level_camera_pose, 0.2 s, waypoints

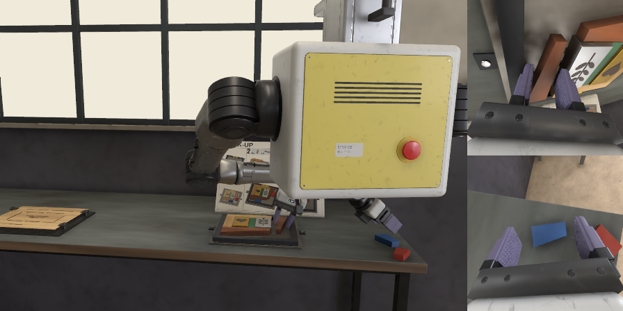R 472 368 1062, 73 67 17, 23 0 -97, 80. L 168 400 1159, -31 94 14, -94 -33 10, 34. Base. Camera 1288, 0 15 99, 100 -1 0
R618592515573567517523500403080 L542600540469594514406467510034 B500500500

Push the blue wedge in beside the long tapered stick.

R618592516 L542600540460590515410458510034
